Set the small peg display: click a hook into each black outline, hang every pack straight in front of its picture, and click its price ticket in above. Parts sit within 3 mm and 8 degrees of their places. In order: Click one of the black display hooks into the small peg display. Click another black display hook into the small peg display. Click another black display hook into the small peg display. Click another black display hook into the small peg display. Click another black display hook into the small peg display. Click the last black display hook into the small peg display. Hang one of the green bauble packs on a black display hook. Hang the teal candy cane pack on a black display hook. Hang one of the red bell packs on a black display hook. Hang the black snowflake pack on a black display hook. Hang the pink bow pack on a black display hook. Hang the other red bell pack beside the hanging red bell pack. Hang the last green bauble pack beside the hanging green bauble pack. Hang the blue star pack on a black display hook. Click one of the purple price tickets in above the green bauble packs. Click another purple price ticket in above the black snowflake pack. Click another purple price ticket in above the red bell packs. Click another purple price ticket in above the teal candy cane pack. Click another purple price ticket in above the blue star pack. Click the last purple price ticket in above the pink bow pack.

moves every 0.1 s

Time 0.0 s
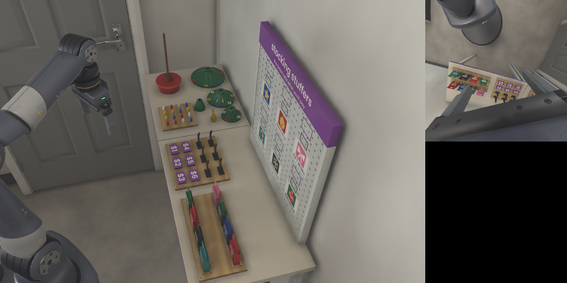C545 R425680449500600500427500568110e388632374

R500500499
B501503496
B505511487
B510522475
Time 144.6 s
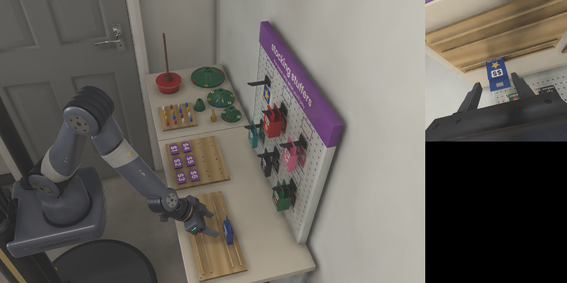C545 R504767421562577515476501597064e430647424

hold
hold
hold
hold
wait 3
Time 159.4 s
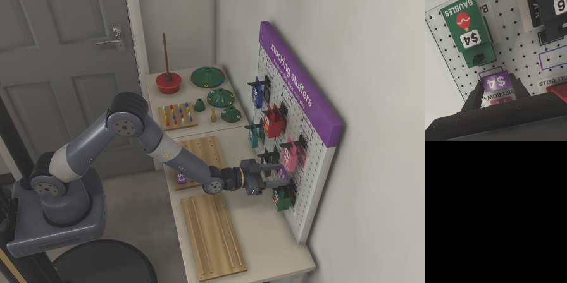C545 R561734446597510521479498598055e449661437

R514500492499497487500
R511501497499498492500
R507500500500499496500
R504499500
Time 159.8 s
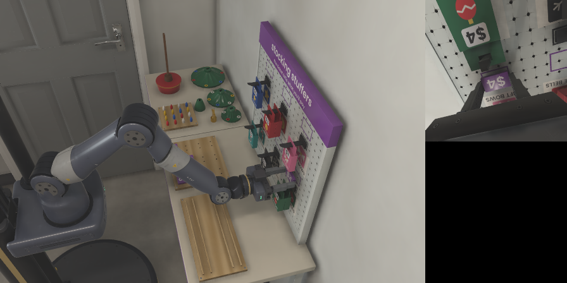C545 R566734445597500523477501597055e455669435

hold
hold
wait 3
R498499501
hold
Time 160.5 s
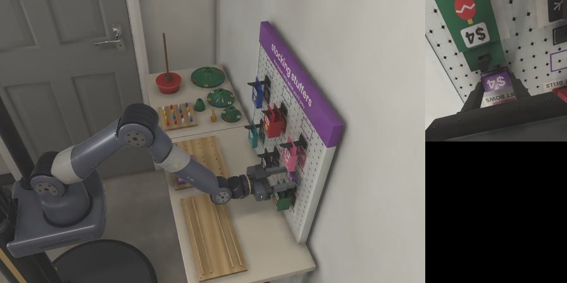C545 R566734445597500523477501597055e455669435

hold
hold
R501498501
R502498501
R504499501500499500500
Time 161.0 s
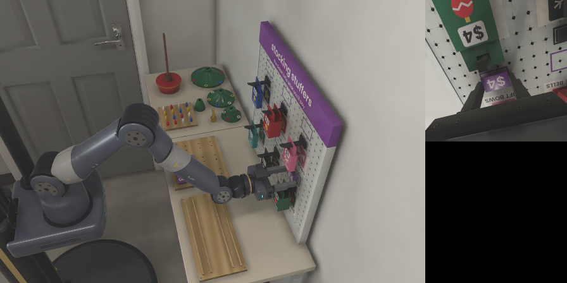C545 R567734445597500524476500597055e455669435

R507499501
R511499502
R517499504
R520499504
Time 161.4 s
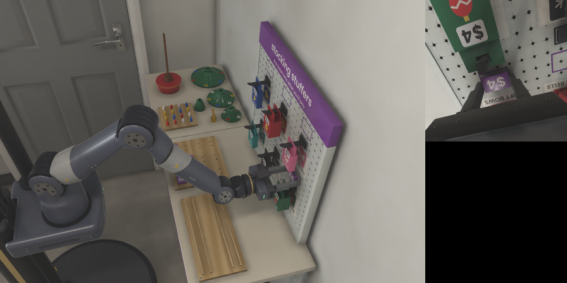C545 R568734446597500525475501597055e456671435

R519499504
R514499503
R508499501
R504499500
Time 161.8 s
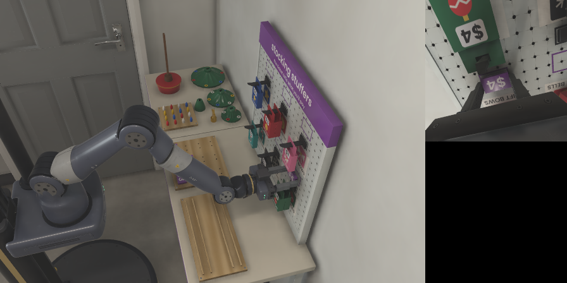C545 R568734446597500525475501597055e456671435

R501499500
R501499500
hold
hold
R498499500
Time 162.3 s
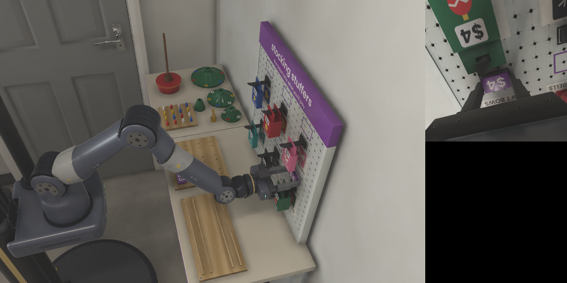C545 R569734446597500524476500597055e456670435

hold
R497499500
R495499499
R493498498
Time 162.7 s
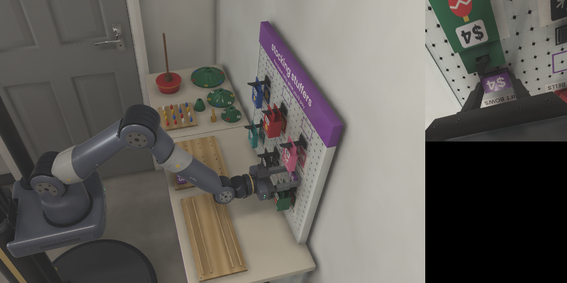C545 R568734446597500524476500597055e455670435

R493498498
R495499499
R497500499
hold
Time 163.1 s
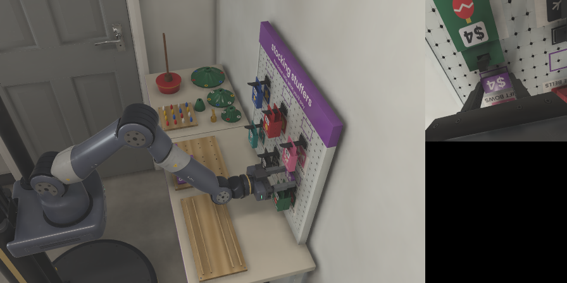C545 R566734445597500524476501597055e455669435

hold
hold
R501499499
R502499499
R503500500
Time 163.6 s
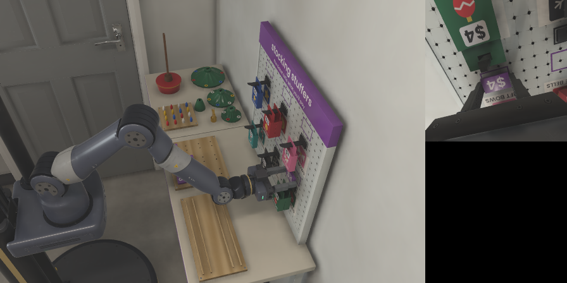C545 R566734445597500524476501597055e455669435

R503500500
R505499501501501500500
R506498502
R505498502500500500500
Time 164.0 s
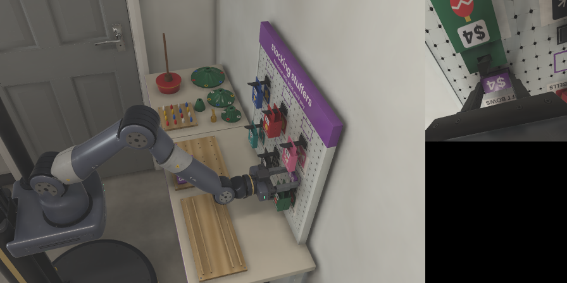C545 R568734445597500524476500597055e456671435

hold
hold
R501498501
R498498501
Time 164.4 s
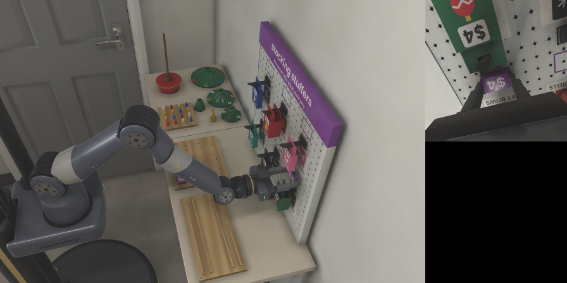C545 R568734445597501524476500597055e456670435

R497498501
hold
hold
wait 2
R501499500
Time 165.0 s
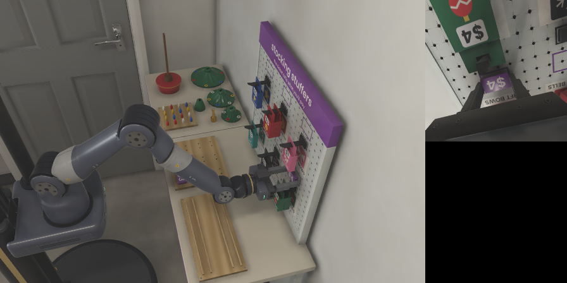C545 R568734445597500524476500597055e455670435

R502499500
R503499501
hold
hold
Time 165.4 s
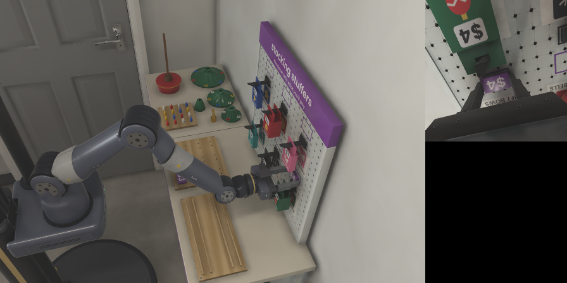C545 R569734446597500524476500597055e456671436

hold
R504499501
R509499502
R510499502
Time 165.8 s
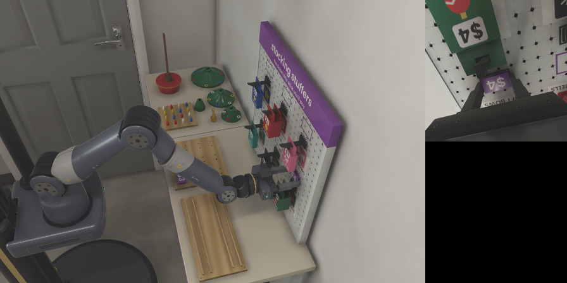C545 R570734446597501524476500597055e456671436

R512499503
R508499502
R503499501
R499499500
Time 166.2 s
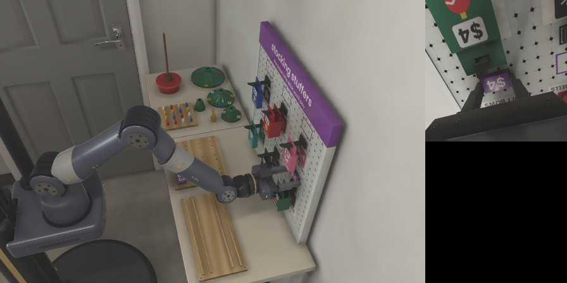C545 R570734446597501524476500597055e456671436

R496499499
R496499499
R496499499
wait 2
R496499499500500499514
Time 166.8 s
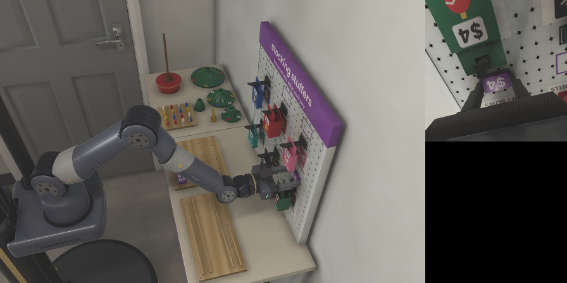C545 R570734446597501524476500597055e456671436

hold
R497499499
R500499500
R497499500
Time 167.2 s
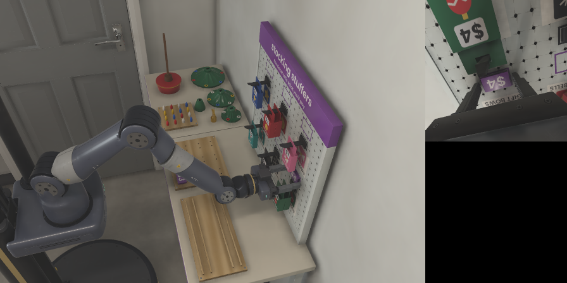C545 R569734446597500524476500597069e456671435

R492499498
R485500496500501502500
R479501496500502506500
R476503498499503510500
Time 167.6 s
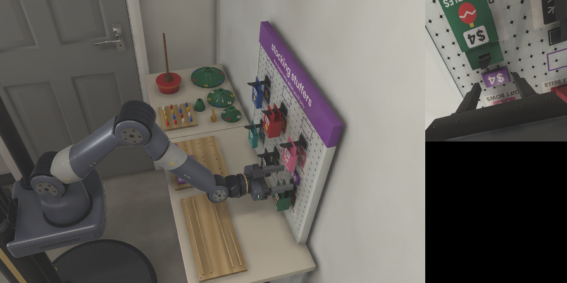C545 R562735444597506522478499598069e453667435

R475506501499504513500
R473509506498504515500
R469511511498503517500
R467514515498503518500
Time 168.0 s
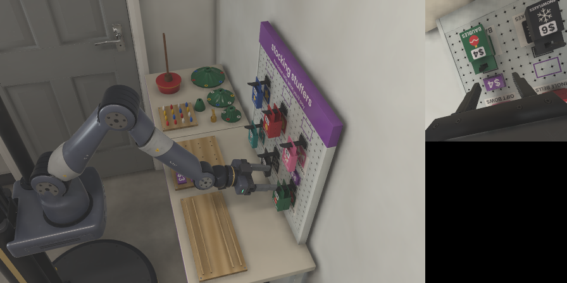C545 R550739448594529516484497599069e444657438

R465516518498502519500
R462517521498500519500
R462518523498499518500
R461519526498499518500
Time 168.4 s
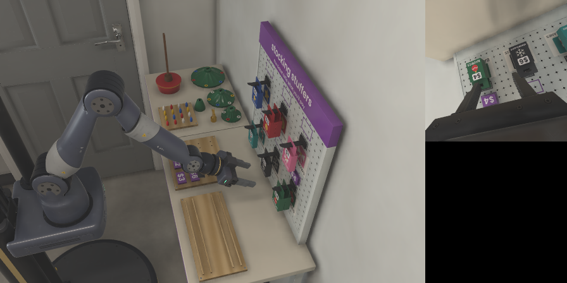C545 R534747457583554515485496599069e435649444

R460520528498498518500
R459521529497497518500
R460522529496497518500
R460521529496497518500
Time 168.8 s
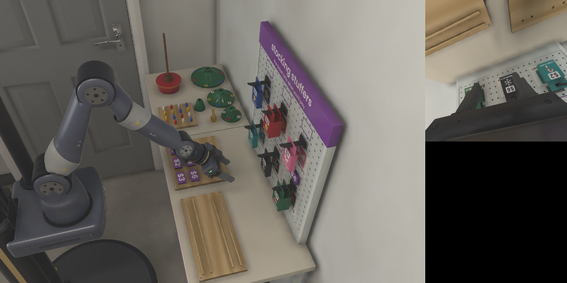C545 R519755468567573514483496598069e429646449

R461521530496496517500
R463522529496495517500
R465522527496496518500
R466521525495496518500
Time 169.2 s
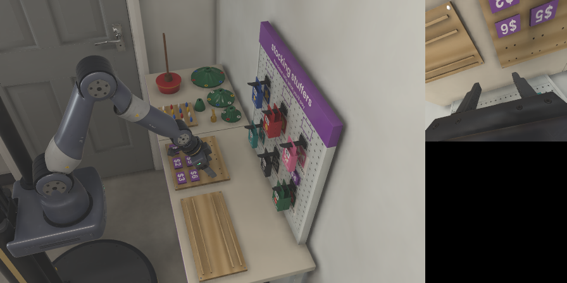C545 R501766482542590512478498597069e427646456

R469520522495496517500
R472519519495498517500
R475519517495499518500
R480516513495499517500
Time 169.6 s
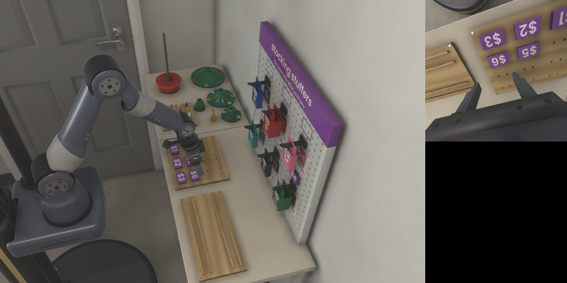C545 R489775490517598505475500597069e431650463

R484514509496500515500
R489510505497501512500
R493507502498501508500
R496504500498501505500
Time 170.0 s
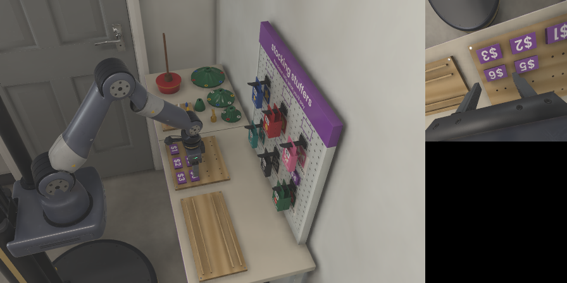C545 R485779492501600500476500597069e435655468

hold
hold
R500499499
hold
R500503499
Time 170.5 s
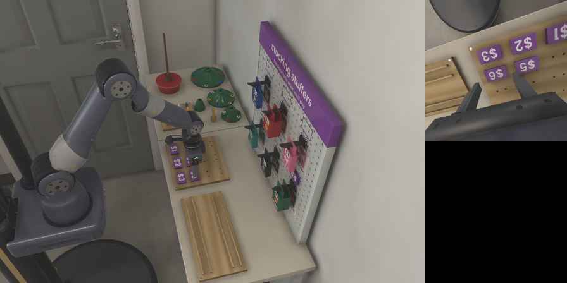C545 R485779493500600499476501597069e436656468

R500509499
R500516499501499500500
R499522499
R499521499
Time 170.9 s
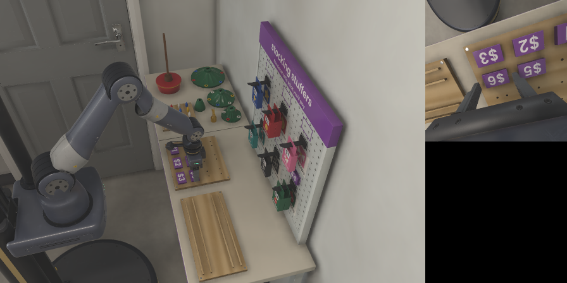C545 R485787492500600500475500597069e439660470

R499513499
R499506499
hold
hold
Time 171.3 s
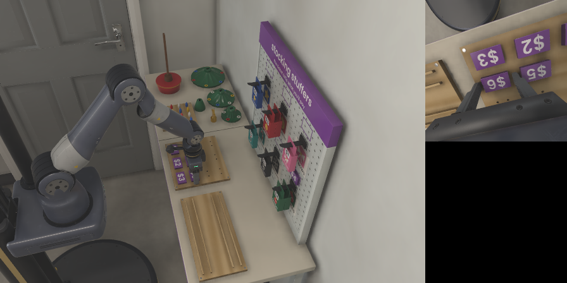C545 R485790492500600500475500597069e441662470

R500499499500500499460
R500499499500500499460
R499499500500500500460
R499499500500500500460
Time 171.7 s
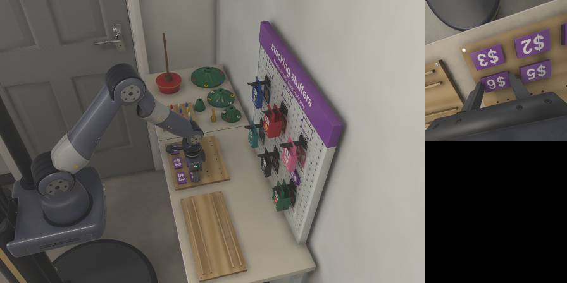C545 R485790492500600500475500597055e441662471

R500499499500500500490
R500495499500500500490
R500490499500500500490
R500482500501500498500
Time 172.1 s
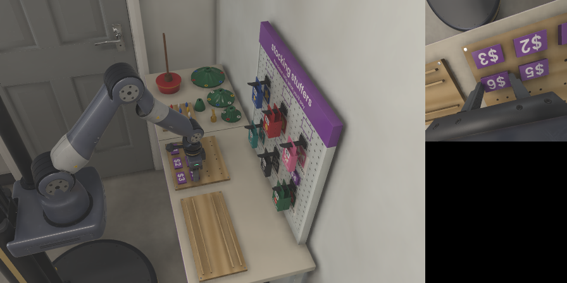C545 R485787492500600500475500597055e440661470

R501477500502500496500
R504475499504499493500
R508476499505499490500
R513477498506499486500
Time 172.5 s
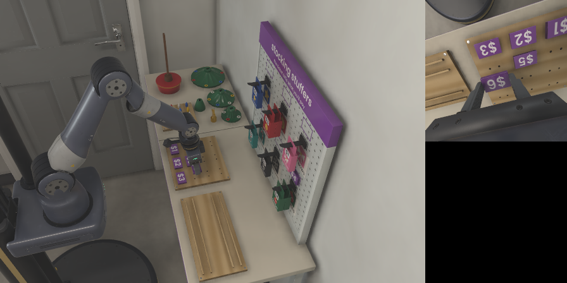C545 R487778493511599505474498597055e434653466

R517478497507500484500
R522477497508501484500
R524477496507501484500
R527476495506501483500
